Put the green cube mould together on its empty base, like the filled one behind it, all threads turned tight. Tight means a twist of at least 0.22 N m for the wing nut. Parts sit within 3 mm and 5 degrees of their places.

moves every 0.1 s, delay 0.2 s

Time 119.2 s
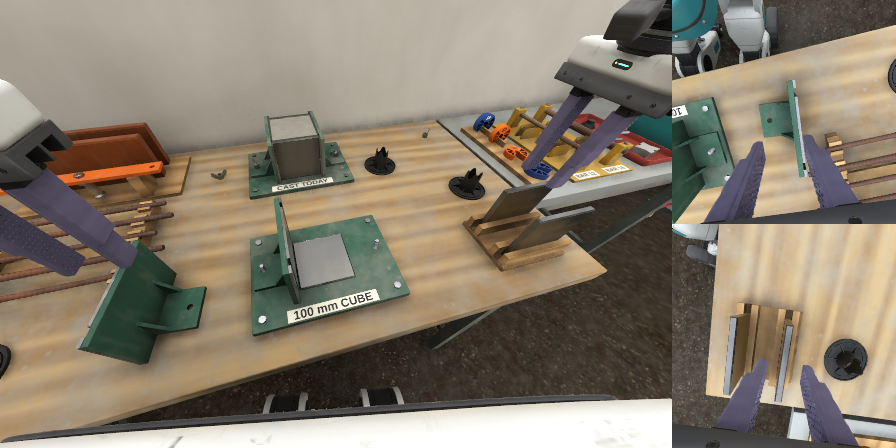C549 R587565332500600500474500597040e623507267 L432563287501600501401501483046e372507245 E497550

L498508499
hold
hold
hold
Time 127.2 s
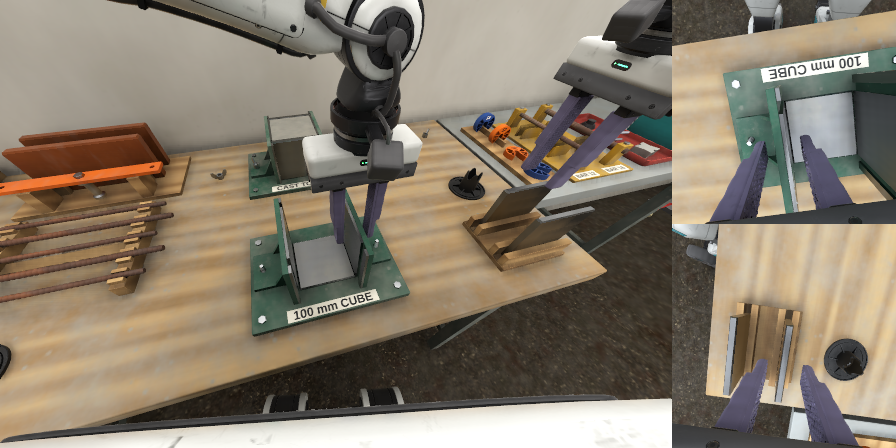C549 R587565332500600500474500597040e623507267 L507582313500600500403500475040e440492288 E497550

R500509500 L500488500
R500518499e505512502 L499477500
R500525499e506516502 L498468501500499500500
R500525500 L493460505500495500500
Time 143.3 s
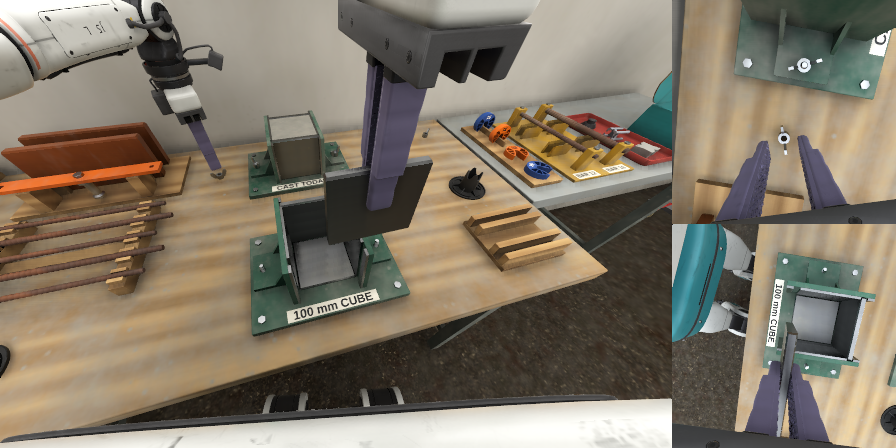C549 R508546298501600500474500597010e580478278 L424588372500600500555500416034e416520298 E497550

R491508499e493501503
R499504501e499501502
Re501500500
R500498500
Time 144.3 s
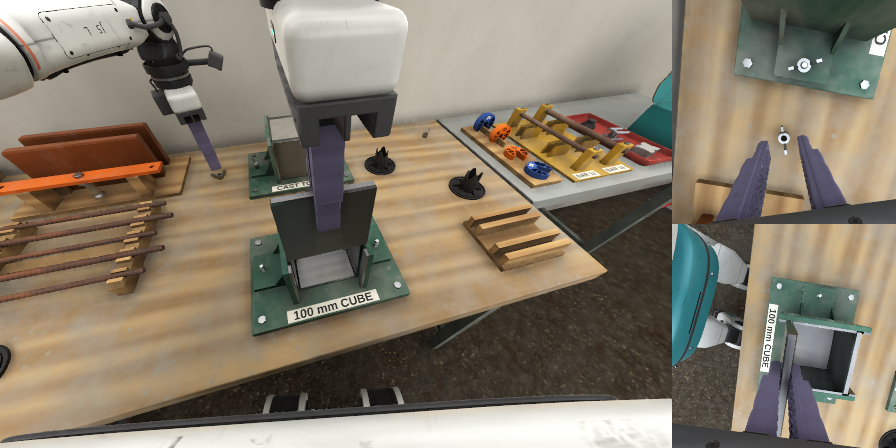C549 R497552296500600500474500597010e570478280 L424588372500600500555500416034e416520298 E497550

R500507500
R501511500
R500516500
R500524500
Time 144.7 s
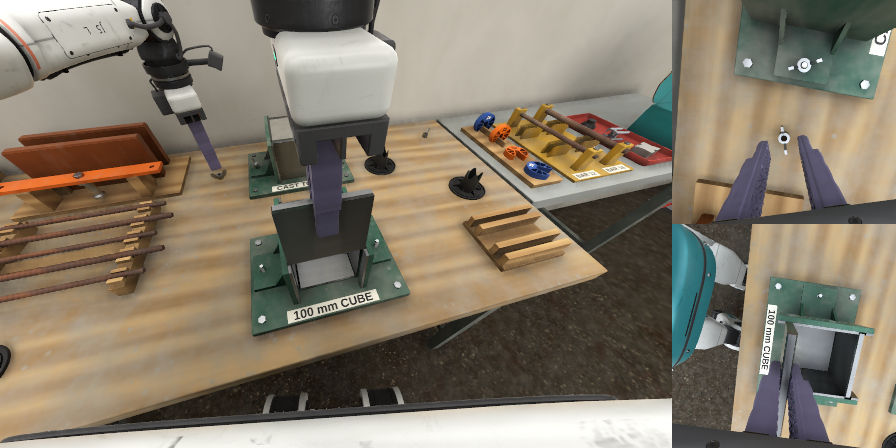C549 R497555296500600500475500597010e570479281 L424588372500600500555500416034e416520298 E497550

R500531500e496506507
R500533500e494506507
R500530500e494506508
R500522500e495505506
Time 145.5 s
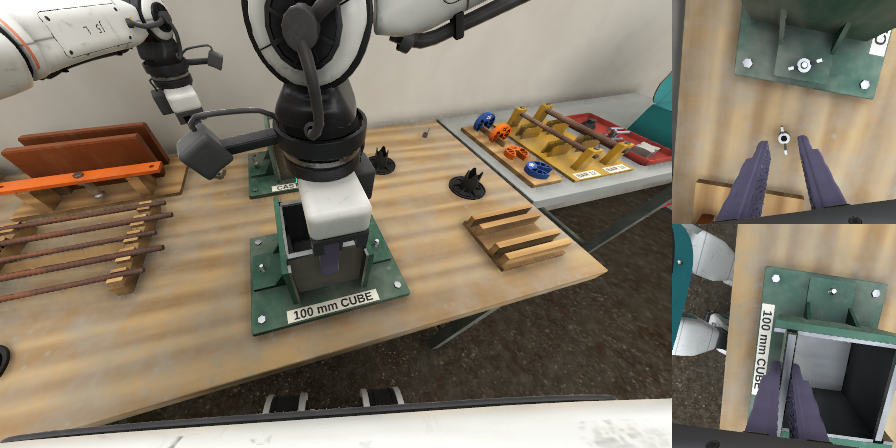C549 R497578296500600500475500597010e567483287 L424588372500600500555500416034e416520298 E497550

hold
hold
R500500500500500500522
hold
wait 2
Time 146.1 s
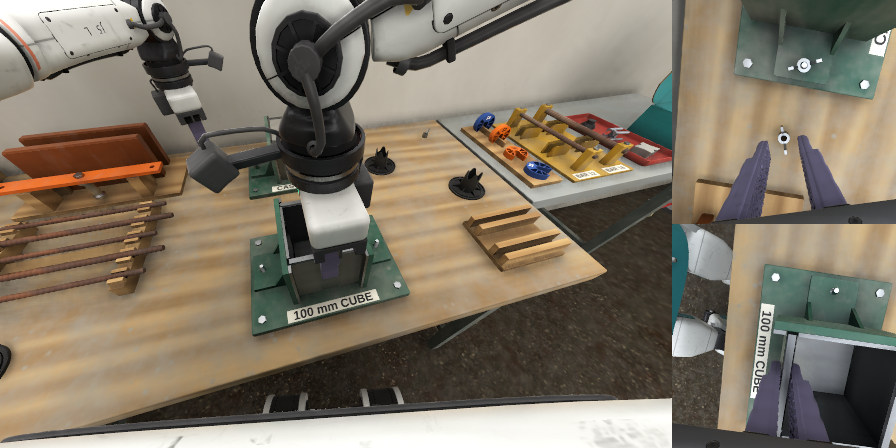C549 R497580296500600500475500597010e566484288 L424588372500600500555500416034e416520298 E497550

hold
hold
R501498499 L500503500500500500493
R501493499 L500507500
R501483500 L500513500
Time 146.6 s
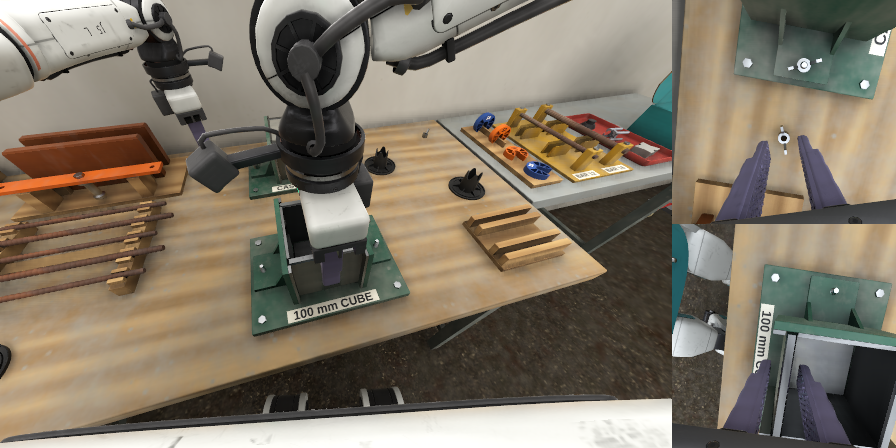C549 R497580296500600500475500597032e566484288 L424588372500600500555500416034e416520298 E497550

R502472501 L500519500
R511467501500500500538 L500520500
R524466502 L499515500
R537470504e538496483 L500509500
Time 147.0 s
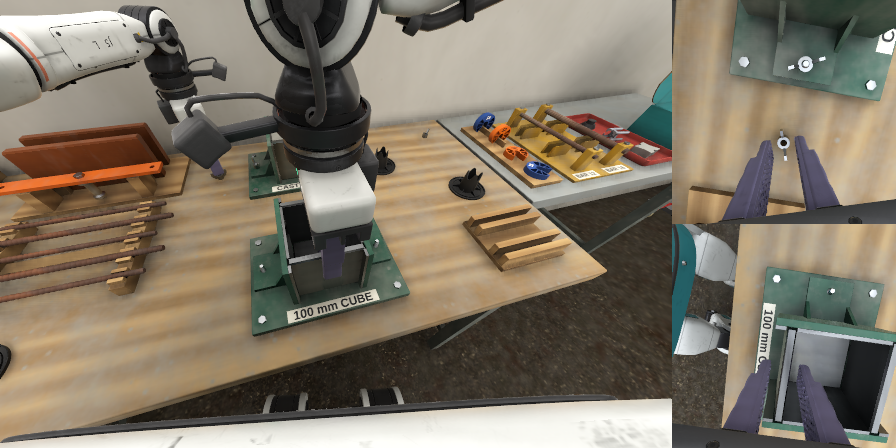C549 R498573296500600500475500597032e569483286 L425593372500600500555500416027e415522298 E497550

R545477505e543501482
R545483504e541505484
R540488504
R530492503
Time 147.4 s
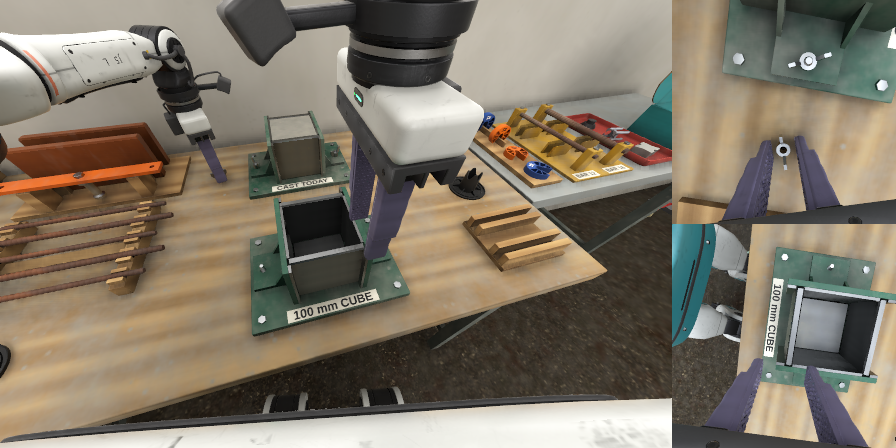C549 R512560298499600500475500597061e585481279 L424598372500600500555500416027e414524298 E497550

R520495502
R511497501
hold
hold
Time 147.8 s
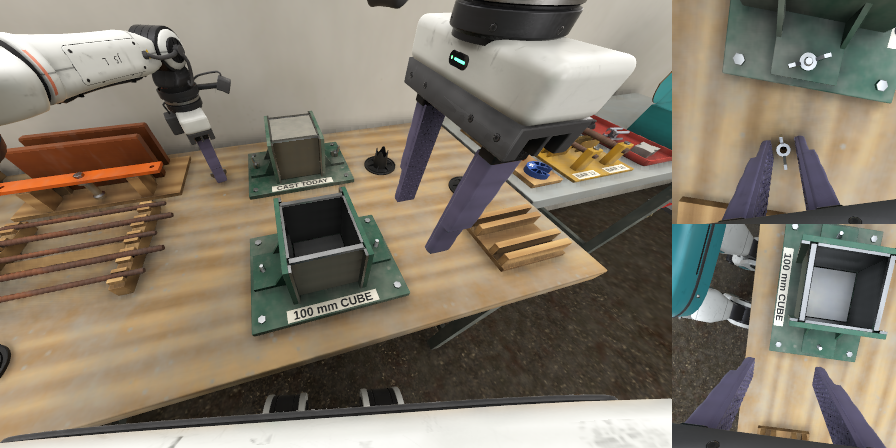C549 R526556299499600500475500597070e597485274 L424598372500600500555500416027e414524298 E497550

L500500500500500500473
R500500500
hold
hold
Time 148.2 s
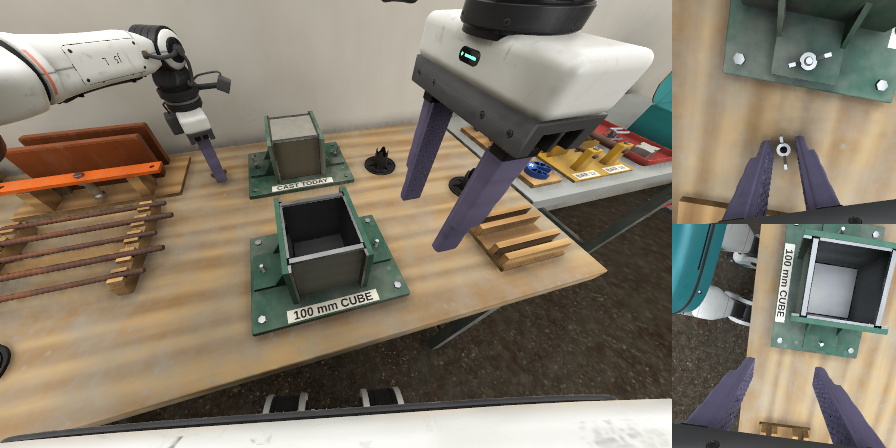C549 R527555299500600500475500597070e598485274 L424598372500600500555500416027e414524298 E497550

hold
hold
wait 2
L500495500
L500488500
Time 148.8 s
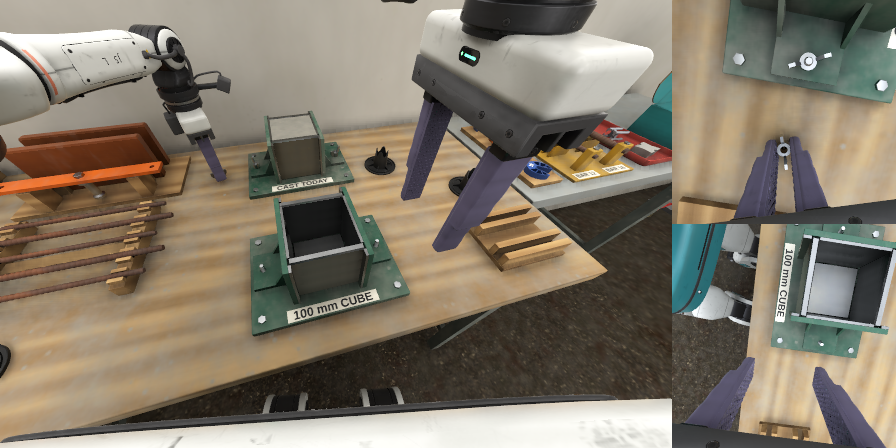C549 R527555299500600500475500597070e598485274 L424598372500600500555500416015e414524298 E497550

L501477499500499500500
L503469495500498500500
L507463488500494500500
L512461480500490500500
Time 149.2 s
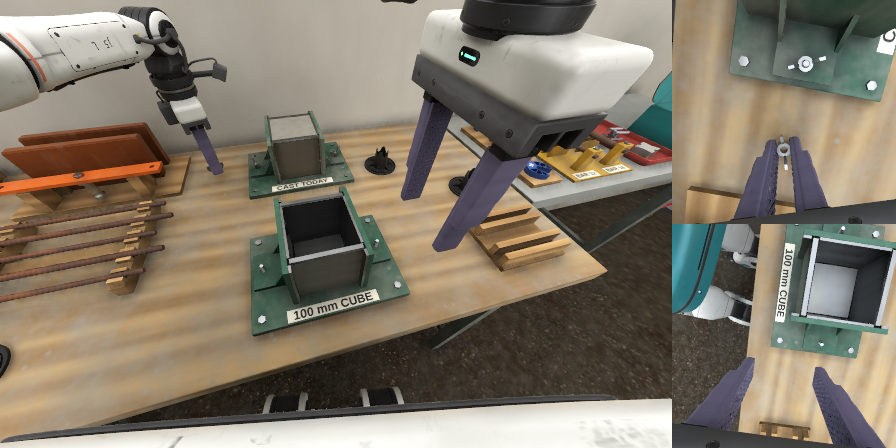C549 R527555299500600500475500597070e598485274 L425591372500600500556500417015e415522298 E497550

L518465472500486500500
L522472465499482499500e484469478
L524480460499480499500
L526487457499478500500
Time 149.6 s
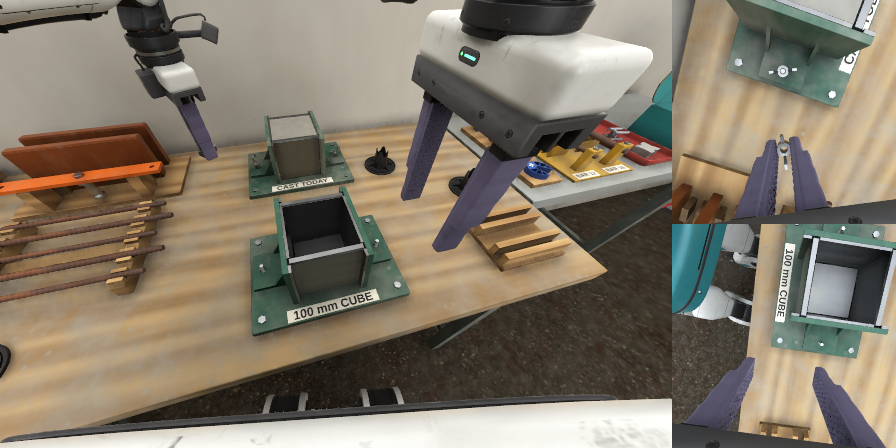C549 R527555299500600500475500597070e598485274 L431575362499600501569501428015e409510291 E497550

L528493456499477500500
L528497455499477499500
L528498455499478499500
L527497456499477499500e499480481
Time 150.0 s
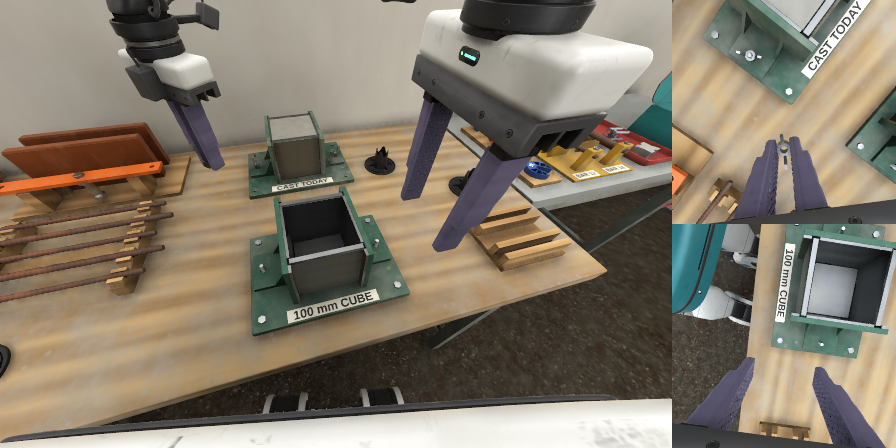C549 R527555299500600500475500597070e598485274 L443570344499600501589501454015e403499281 E497550

L528498456499477499500
L528500456499477500500
L528504456499478500500
L527510458499478499500e505489492
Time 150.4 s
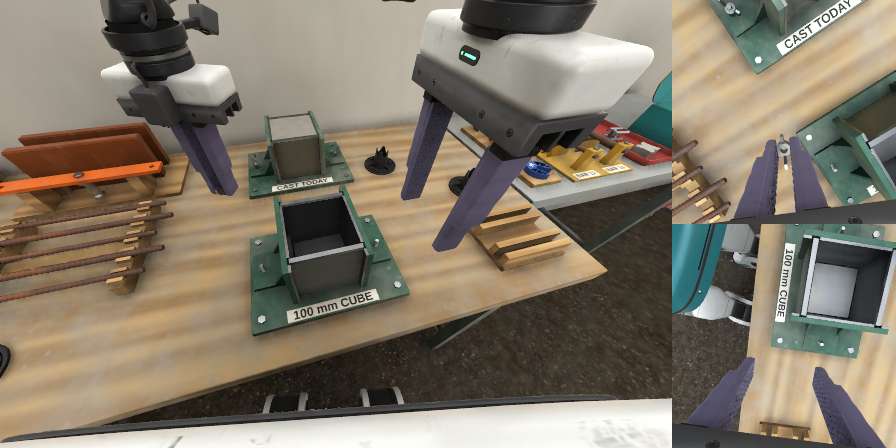C549 R527555299500600500475500597070e598485274 L455569324500600501599500487015e401490273 E497550

L523518464500481499500e503496499
L519525470500484499500e506499503
L513530479499489500500
L508530488499494500500
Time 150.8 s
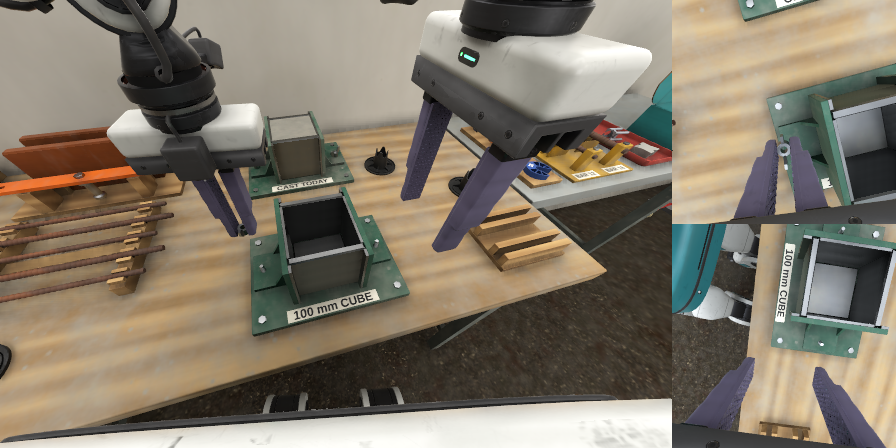C549 R527556299500600500475500597070e598485274 L465575307500600501599500517015e404486269 E497550

L504523495500497499500
L501515498
L500507500
hold
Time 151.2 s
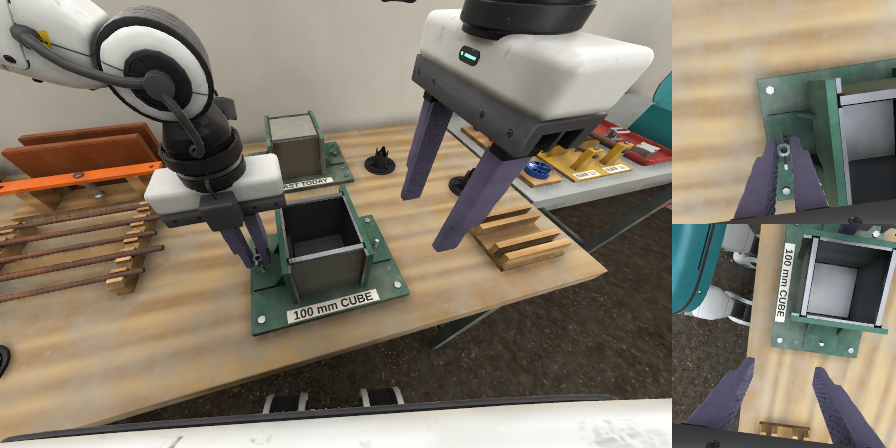C549 R527555299500600500475500597070e598485274 L468586302500600500597500526015e407486272 E497550

hold
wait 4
L500500501
hold
hold
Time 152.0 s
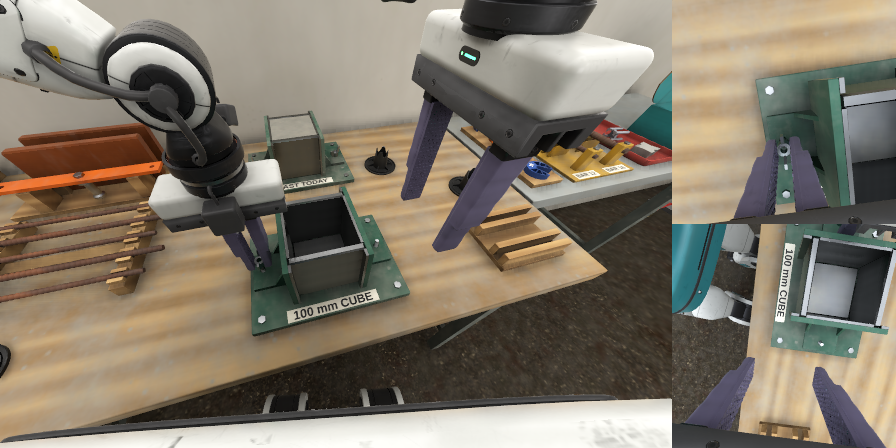C549 R527555299500600500475500597070e598485274 L468587302500600500597500525015e407487273 E497550

hold
L500502499
L500503498
L499504499
L499505500
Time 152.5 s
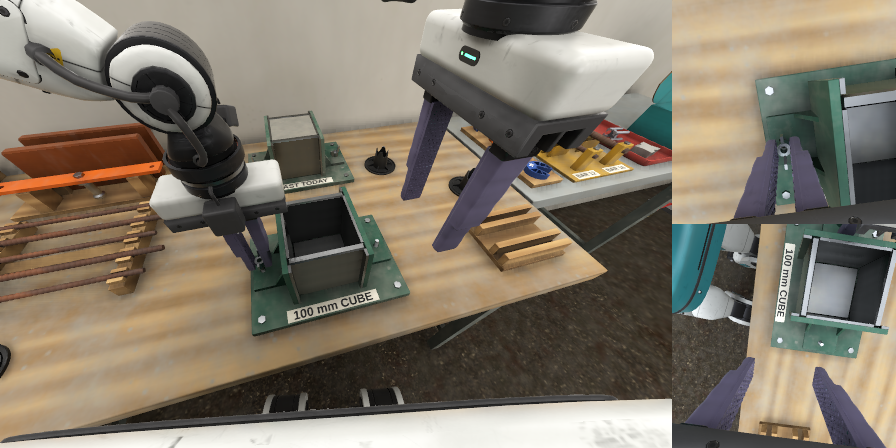C549 R527555299500600500475500597070e598485274 L468587302500600500597500526015e407487273 E497550

L500506500
L500506500
L500506500
L500506500
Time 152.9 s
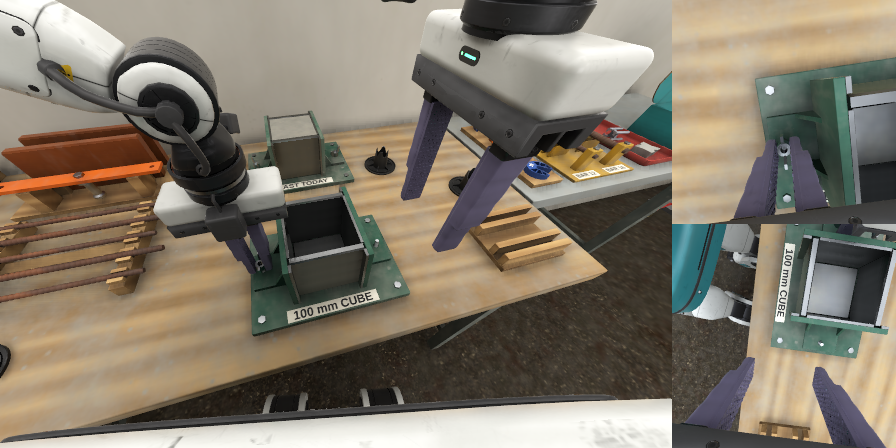C549 R527555299500600500475500597070e598485274 L468590302500600500597500526015e408487274 E497550

L500504500
hold
hold
L500502500500500500525
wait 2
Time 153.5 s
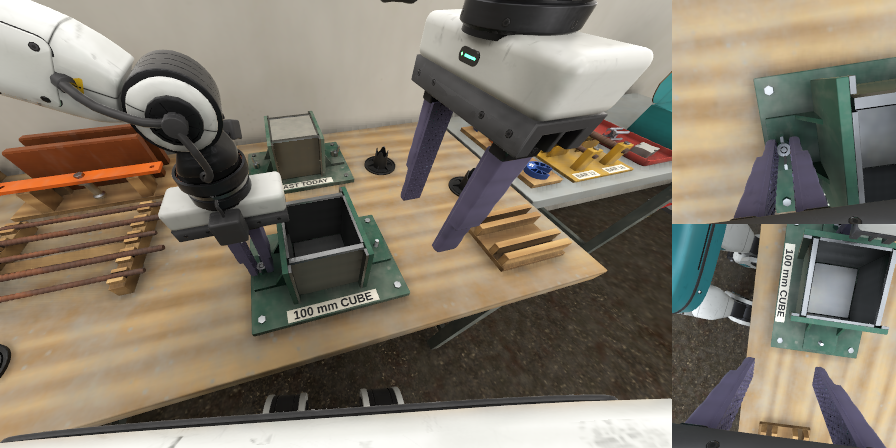C549 R527555299500600500475500597070e598485274 L468591302500600500597500525015e408488275 E497550

hold
hold
hold
L498496500
L495491499
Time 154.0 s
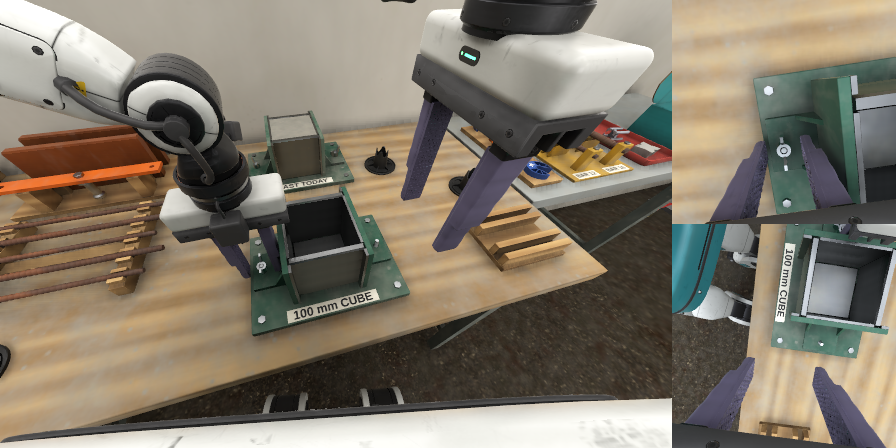C549 R527555299500600500475500597070e598485274 L468592302500600500597500525040e408488275 E497550

L494491493
L496496483
L493499481
L487500486e482506492
